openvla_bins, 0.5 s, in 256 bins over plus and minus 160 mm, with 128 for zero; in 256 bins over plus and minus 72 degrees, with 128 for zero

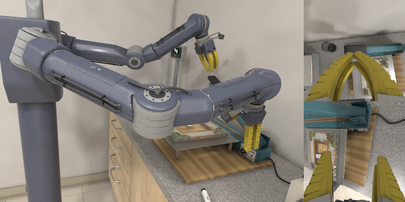R 316 122 798, 0 73 69, 31 66 -69, 110. L 306 -161 1104, 40 81 44, 37 30 -88, 0. Camera 479, 7 -95 -29

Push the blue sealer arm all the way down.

128 128 128 128 128 128 255 151 142 143 128 128 128 0
